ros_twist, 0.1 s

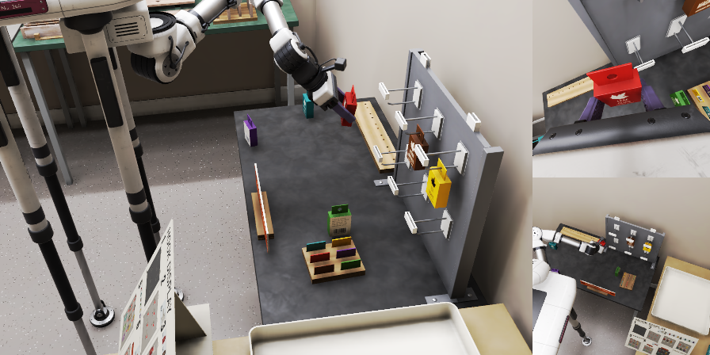R 704 -201 1003, 66 -14 -74, -29 -95 -8, 56. Base. Camera 211 -1351 1769, 17 76 -62, 97 -26 -5

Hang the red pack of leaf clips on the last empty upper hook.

twist: {linear: {x: 0.058, y: -0.168, z: 0.002}, angular: {x: -0.31, y: -0.35, z: 0.34}}
gripper: {position: 0.052}
cmd_vel: {linear: {x: 0.000, y: 0.000}, angular: {z: 0.00}}
